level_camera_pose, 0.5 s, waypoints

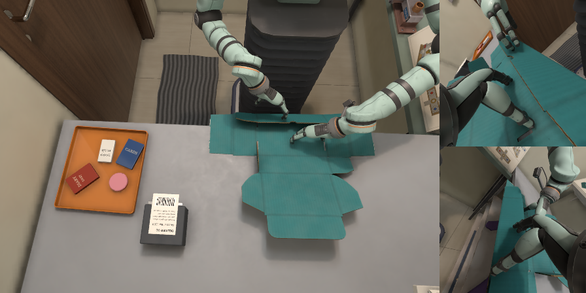R 157 880 445, 0 100 -6, 89 -2 -45, 81, tips 13 -11 103, 18 90 104, 2 89 105. L 281 915 349, 0 100 -1, 100 0 2, 81, tips 13 11 103, 18 -89 104, 4 -91 105. Base. Camera 1779, -1 94 33, 100 1 0
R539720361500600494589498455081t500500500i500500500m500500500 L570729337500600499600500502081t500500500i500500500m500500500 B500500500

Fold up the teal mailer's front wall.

R540722360498600497587500451081m498505499 L571731338505600500600495502073m499517502
